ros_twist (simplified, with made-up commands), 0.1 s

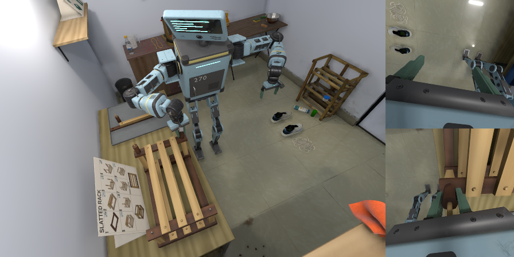R 478 -305 264, 1 0 -100, 22 -98 0, 29. L 261 435 135, 0 0 -100, 0 -100 0, 110. Base. Camera 1133 -357 1084, -63 12 -77, 30 95 -9

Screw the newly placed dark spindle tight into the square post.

right_twist: {linear: {x: 0.000, y: 0.001, z: 0.000}, angular: {x: -0.03, y: 0.02, z: -2.13}}
right_gripper: {position: 0.025}
left_twist: {linear: {x: 0.000, y: 0.000, z: 0.000}, angular: {x: 0.00, y: 0.00, z: 0.00}}
left_gripper: {position: 0.110}
cmd_vel: {linear: {x: 0.000, y: 0.000}, angular: {z: 0.00}}
